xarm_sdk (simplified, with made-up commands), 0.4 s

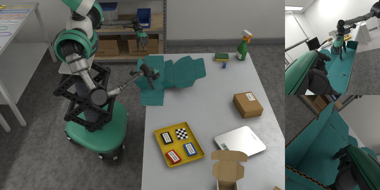R 478 -70 767, 21 -2 -98, 9 100 0, 51, tips 14 1 124, 14 90 125, 6 43 73, -10 40 65, -21 39 59. L 385 207 856, 5 -54 -84, -45 74 -50, 72, tips 15 12 123, 15 -106 124, 6 -43 75, -10 -40 66, -21 -39 59. Base. Camera 534 -1372 1917, -8 71 -70, 100 5 -6
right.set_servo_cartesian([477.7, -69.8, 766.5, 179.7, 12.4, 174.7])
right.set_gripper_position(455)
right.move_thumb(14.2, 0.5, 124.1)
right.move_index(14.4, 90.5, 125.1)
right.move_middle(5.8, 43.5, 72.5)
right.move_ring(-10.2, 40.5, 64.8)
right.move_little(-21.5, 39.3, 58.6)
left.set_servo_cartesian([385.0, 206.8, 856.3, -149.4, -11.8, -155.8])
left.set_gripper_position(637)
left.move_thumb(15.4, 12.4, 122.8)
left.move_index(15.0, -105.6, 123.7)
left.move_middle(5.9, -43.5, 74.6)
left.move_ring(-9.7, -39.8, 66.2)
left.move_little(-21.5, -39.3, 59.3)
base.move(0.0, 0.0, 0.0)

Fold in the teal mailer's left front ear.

right.set_servo_cartesian([478.3, -72.4, 751.4, 179.4, 11.8, 174.8])
right.set_gripper_position(279)
right.move_thumb(14.9, 10.8, 125.3)
right.move_index(15.1, 81.1, 124.6)
right.move_middle(6.8, 43.4, 68.6)
right.move_ring(-10.1, 40.4, 60.5)
right.move_little(-20.0, 39.3, 54.4)
left.set_servo_cartesian([369.4, 206.8, 843.1, -149.8, -12.0, -155.2])
left.set_gripper_position(641)
left.move_thumb(16.1, 13.3, 122.6)
left.move_index(14.9, -105.9, 123.4)
left.move_middle(5.9, -43.5, 74.7)
left.move_ring(-9.7, -40.3, 66.0)
left.move_little(-21.1, -39.4, 59.1)
base.move(0.1, 0.0, 0.0)
